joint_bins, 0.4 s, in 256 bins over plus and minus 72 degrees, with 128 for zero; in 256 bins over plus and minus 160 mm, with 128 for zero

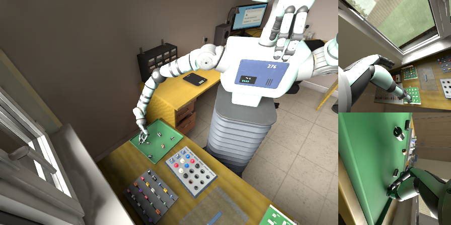R joints -3 68 -52 51 0 58 -33, 270 -586 17, 67 -23 -71, 33 94 0, 2, tips 12 28 105, 13 47 106, 5 37 57. L joints 144 27 -83 58 146 -118 103, 399 -79 740, 0 0 -100, -100 0 0, 81, tips 13 10 103, 18 -89 104, 3 -90 105. Torso joints 399. Base. Camera 777 -187 875, -67 -25 -70, -30 95 -5

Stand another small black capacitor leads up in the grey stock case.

124 144 129 160 138 103 145 0 128 128 128 128 128 128 128 128 127 128 128 128 128 128 128 128 255 128 128 128 128 128 128 128 128 128 128 128 128 128
